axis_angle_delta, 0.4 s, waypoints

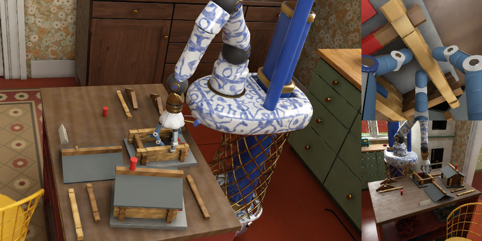R 347 180 78, 1 12 -99, 85 52 7, 30, tips 0 -22 146, 22 12 148, -20 10 146. Base. Camera 876 1330 1077, -36 -74 -57, -93 32 17

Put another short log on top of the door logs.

position: 0.5 -2.7 2.7; rotation: -0.24 0.24 -0.94 1.9; gripper: 3.8; thumb: 0.0 -0.4 0.1; index: 0.1 0.1 -0.1; middle: -0.4 0.3 0.1
base: 0.0 0.0 0.0
